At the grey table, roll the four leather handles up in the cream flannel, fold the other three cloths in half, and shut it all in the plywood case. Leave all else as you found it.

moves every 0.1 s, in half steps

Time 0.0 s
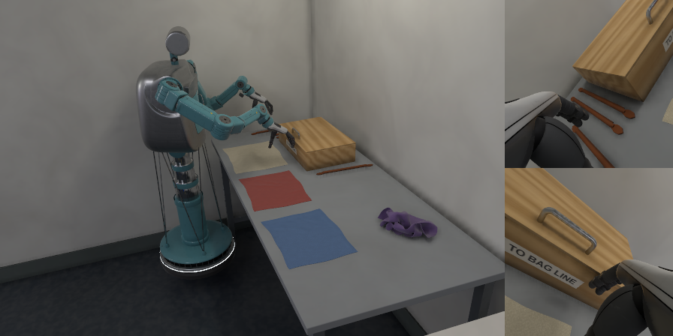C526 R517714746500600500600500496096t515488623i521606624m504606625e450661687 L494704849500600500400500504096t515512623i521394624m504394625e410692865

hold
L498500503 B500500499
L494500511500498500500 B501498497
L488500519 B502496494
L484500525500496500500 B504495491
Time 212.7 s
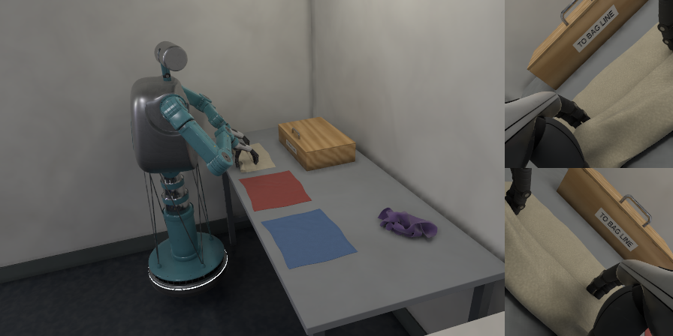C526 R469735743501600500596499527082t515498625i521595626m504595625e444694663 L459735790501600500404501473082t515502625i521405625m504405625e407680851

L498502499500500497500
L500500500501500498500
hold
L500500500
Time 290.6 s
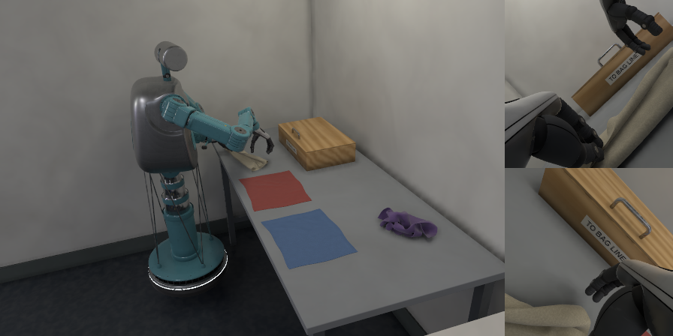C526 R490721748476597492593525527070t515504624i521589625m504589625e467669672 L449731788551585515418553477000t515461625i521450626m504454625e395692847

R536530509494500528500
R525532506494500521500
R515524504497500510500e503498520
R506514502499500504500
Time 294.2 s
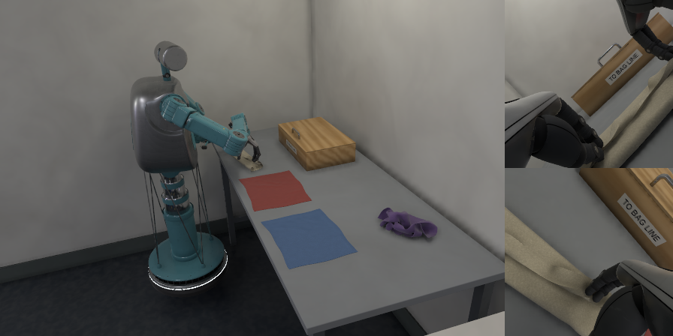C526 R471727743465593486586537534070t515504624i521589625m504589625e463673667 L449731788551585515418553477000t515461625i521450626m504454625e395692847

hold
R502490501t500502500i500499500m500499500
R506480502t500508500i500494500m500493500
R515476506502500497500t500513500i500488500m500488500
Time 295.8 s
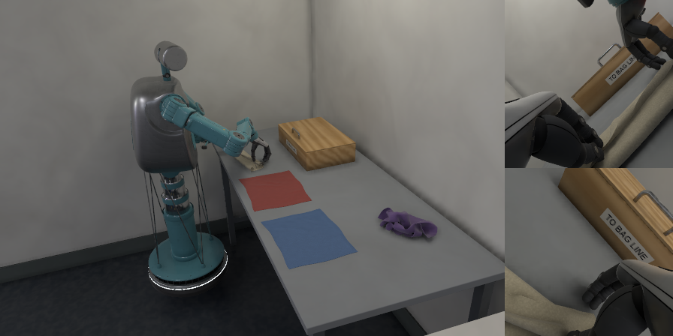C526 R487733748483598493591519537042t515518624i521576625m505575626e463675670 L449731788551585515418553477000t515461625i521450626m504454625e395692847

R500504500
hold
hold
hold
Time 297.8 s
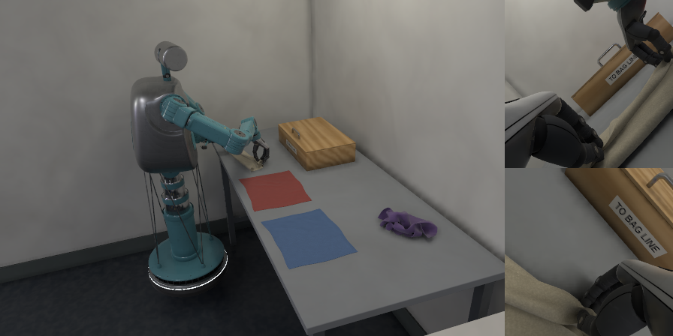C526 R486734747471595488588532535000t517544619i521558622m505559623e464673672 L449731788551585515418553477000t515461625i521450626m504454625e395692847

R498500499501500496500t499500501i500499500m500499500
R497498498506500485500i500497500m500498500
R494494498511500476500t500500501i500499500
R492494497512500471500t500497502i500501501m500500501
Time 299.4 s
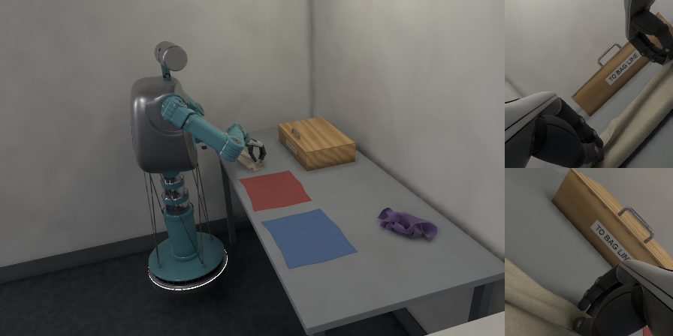C526 R484732747502600501593498537006t516537623i521559625m505557625e459678663 L449731788551585515418553477000t515461625i521450626m504454625e395692847

Rt503525489i499484494m500491496
R500500500499500504500
Ri499486494m500494498
R500500500499500502500
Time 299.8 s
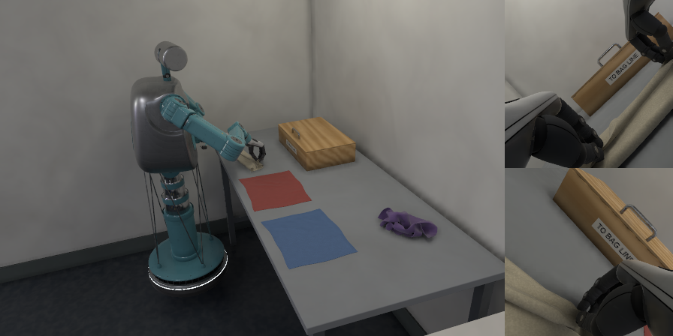C526 R484732747500600500593500537000t516544622i521556624m504553623e460677664 L449731788551585515418553477000t515461625i521450626m504454625e395692847

R500502500499500502500t502519491i499485494
Rt503520491m500494497
R500500500
Rm501494497
Ri499484493m501494497
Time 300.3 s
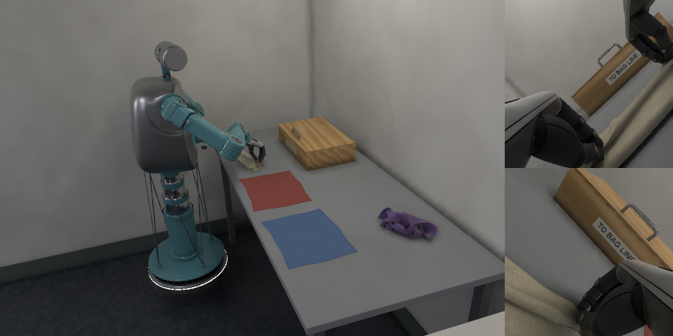C526 R484732747499600499593501537000t516544622i521556624m504552624e460677664 L449731788551585515418553477000t515461625i521450626m504454625e395692847

Rt502521490
R498496499
R497490498502500494500e502492494
R494482498506500489500m501493497
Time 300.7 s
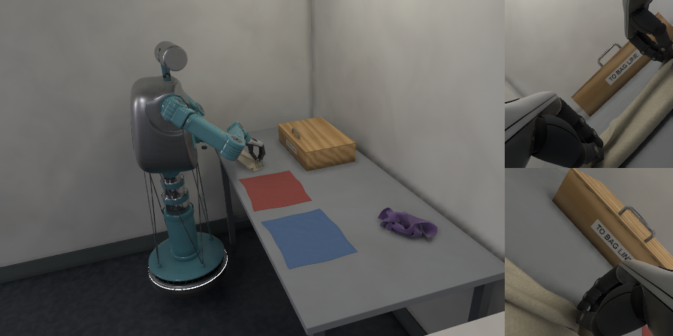C526 R484731746502600501593498537000t516544622i521556624m504552624e460677664 L450731788551585515418553477000t515461625i521450626m504454625e395692847

R489478494506500485500
R483482490507500480500
R477488488510500477500
R474492485508500476500
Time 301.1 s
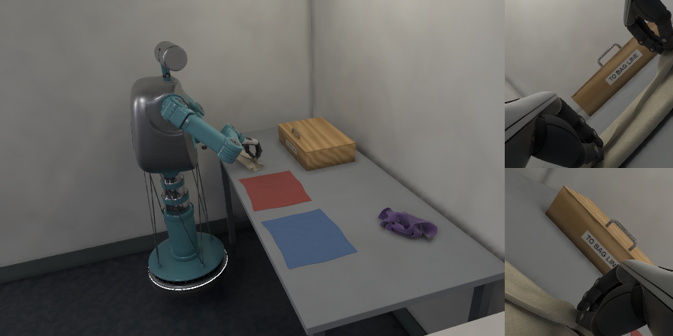C526 R481727745516598507591482537000t516544622i521556624m505552624e457678659 L449731788551585515418553477000t515461625i521450626m504454625e395692847

R472496487509500474500t502521490
R471502486511500476500
R471506486511500476500
R477508488508500479500
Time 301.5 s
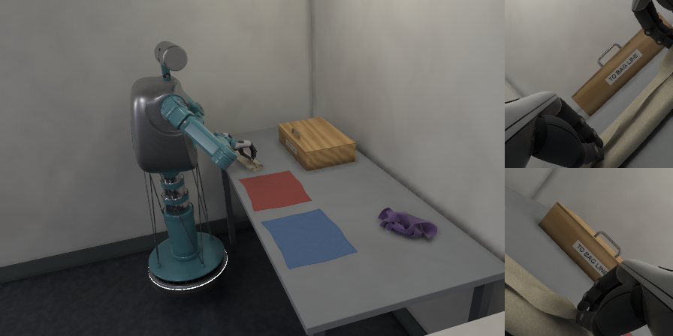C526 R475727742534593514586464535000t516544622i521556624m505552624e451682655 L449731788551585515418553477000t515461625i521450626m504454625e395692847

R482508491505500484500e486512492
R489506494503500490500
hold
hold
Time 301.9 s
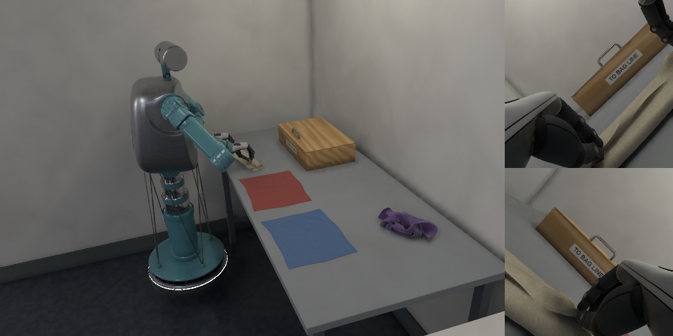C526 R474728741540590516584457534000t516544622i521556624m505552624e449684653 L449731788551585515418553477000t515461625i521450626m504454625e395692847

hold
hold
hold
hold
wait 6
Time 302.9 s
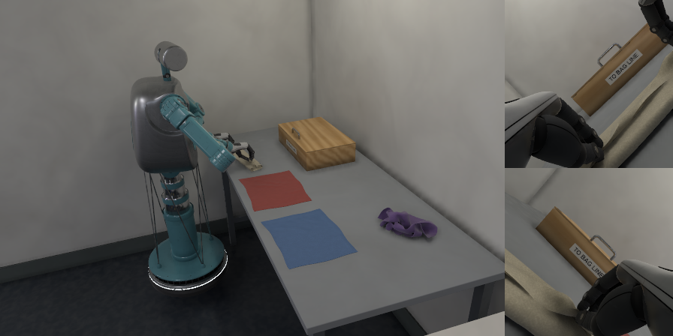C526 R474728741539591516584458534000t516544622i521556624m505552624e449684653 L449731788551585515418553477000t515461625i521450626m504454625e395692847

hold
hold
hold
hold
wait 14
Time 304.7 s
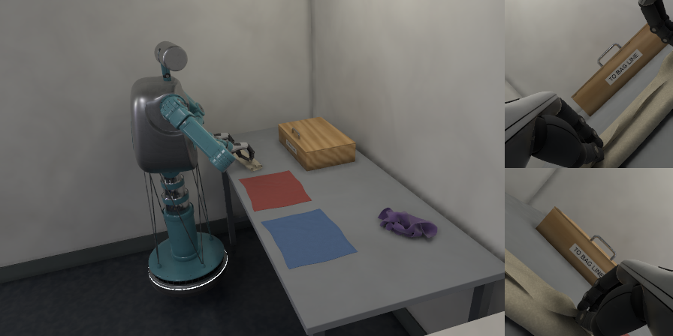C526 R474728741539591516584458534000t516544622i521556624m505552624e449684653 L449731788551585515418553477000t515461625i521450626m504454625e395692847

hold
R498502499501500498500 L500496500499500502500
R495504496504500495500 L500492500498500503500
R494506495503500492500 L501490498499500504500
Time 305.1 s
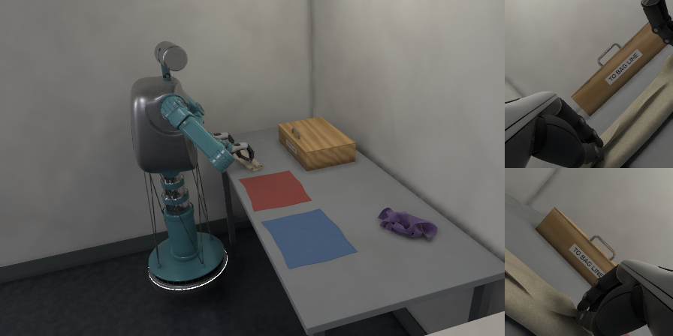C526 R473728741541590517583456534000t516544622i521556624m505552624e448684653 L449730788550586514418552476000t515461625i521450626m504454625e395692847

R495506496502500494500 L501492498499500504500
hold
R498502499501500498500 L502498501
hold
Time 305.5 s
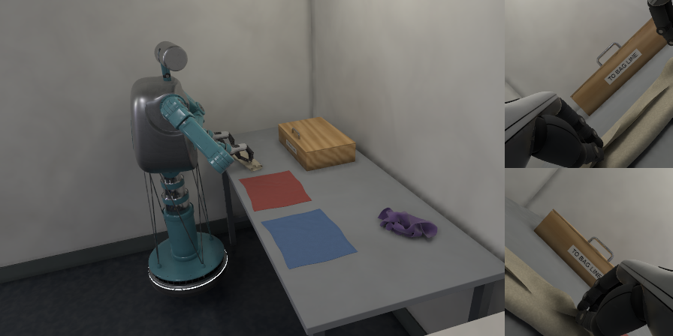C526 R473729740543588518582453533000t516544622i521556624m505552624e447685652 L450729788548587514417550476000t515461625i521450626m504454625e395691847

hold
hold
B496500500
B485498500
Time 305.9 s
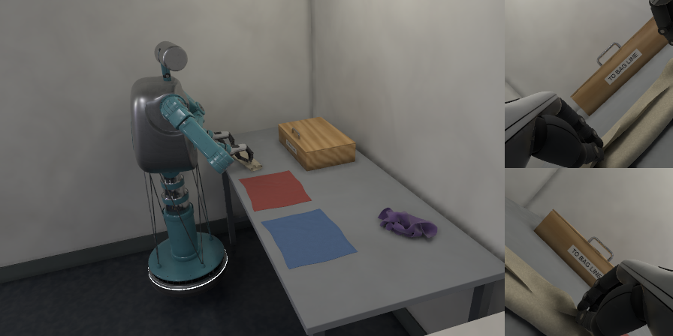C526 R472729740543588518582453533000t516544622i521556624m505552624e447685652 L449729788548587514417550476000t515461625i521450626m504454625e395691847

B474497500
B472497500
B482498500
hold
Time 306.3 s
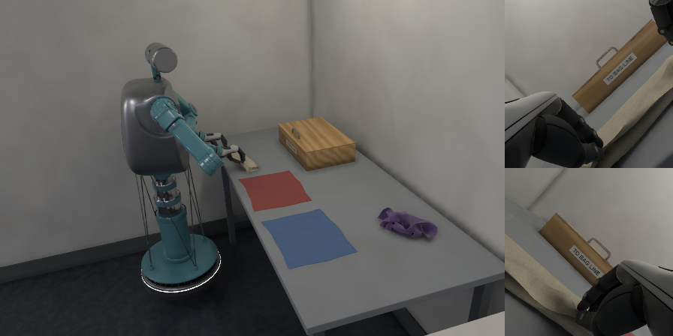C526 R462729736544588518582453533000t516544622i521556624m505552624e437685648 L439729783549586514417551476000t515461625i521450626m504454625e385691843

hold
hold
hold
hold
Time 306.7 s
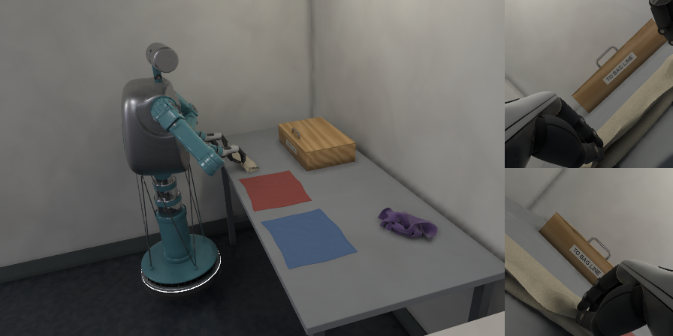C526 R463729736544588518582453533000t516544622i521556624m505552624e437685649 L440729784548586514417550476000t515461625i521450626m504454625e386691843

hold
hold
hold
hold
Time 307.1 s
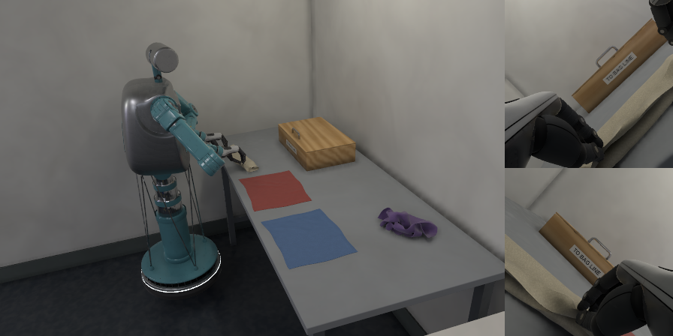C526 R463729736544588518582453533000t516544622i521556624m505552624e437685649 L440729784548587514417550476000t515461625i521450626m504454625e386691843

hold
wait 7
R498504499 L498502499499500502500
R494506498499500502500 L495506496499500504500
R492512497498500503500 L492510497498500506500
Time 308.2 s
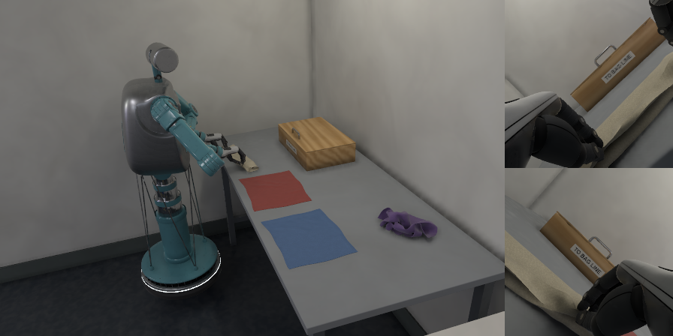C526 R462730736543589517582454533000t516544622i521556624m505552624e437686648 L439730783546588513416548476000t515461625i521450626m504454625e385691843

R494514498499500504500 L492512497498500506500
R497516498499500504500 L494514498498500506500
R498516499 L497514498498500506500
R498514499499500502500 L497510498
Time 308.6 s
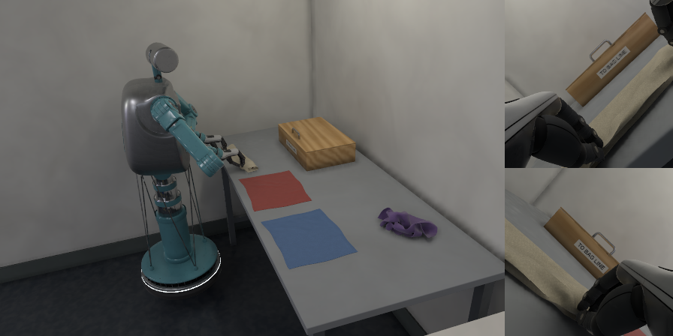C526 R461733735541590517583456533000t516544622i521556624m505552624e436686648 L438733783543590512414544475000t515461625i521450626m504454625e385692843

R497510500 L498506499
L497504500499500502500
hold
L500500500
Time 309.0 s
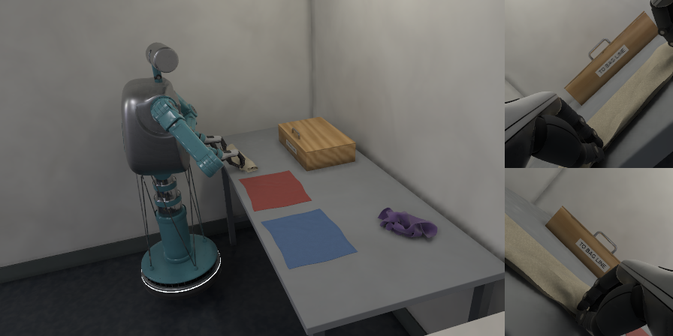C526 R461734736541590516583456534000t516544622i521556624m505552624e436687649 L437734783542590512414544475000t515461625i521450626m504454625e384692843

hold
hold
hold
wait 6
R500498500498500506500t502520491i499484494 L500500500499500504500t505460479i497525487m501511493
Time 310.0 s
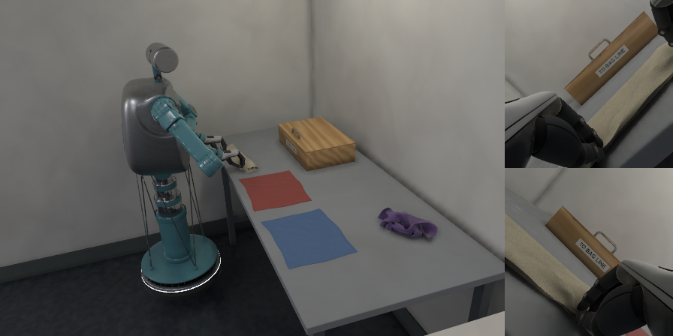C526 R461734735540590516584457534000t516544622i521556624m505552624e436687649 L437734783542590512413543475000t515461625i521450626m504454625e384692843

R498498499496500509500t501511495i499491496m500498498 L498498499497500510500t503473487i498514492m501503496
R498496499494500511500t499496500i500500499m499506500 L498496499498500513500t501495496i499498498m500491499
R498496499496500512500t499488502i500506501m499510501 L498496499498500513500t500507499i499485501m499486501
R498496499496500512500t499486502i500506501m499510502 L499498502496500512500t500510500i498487500m499485501
